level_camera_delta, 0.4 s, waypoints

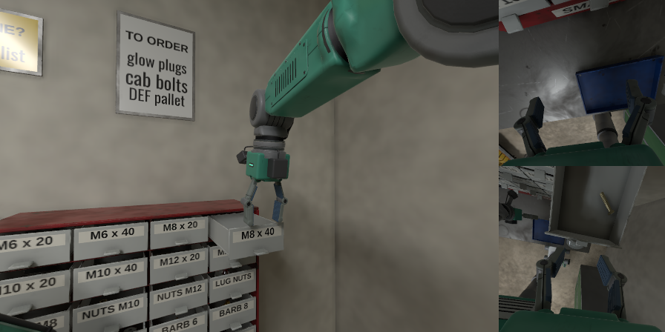R 29 98 449, -6 99 13, 90 0 44, 55. L -279 516 329, 0 100 0, 89 0 45, 116. Base. Head -26 -1. Camera 1568, 0 -2 100, 100 0 0

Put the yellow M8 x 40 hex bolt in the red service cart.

R462497579495494497500 L500500501 B500500500
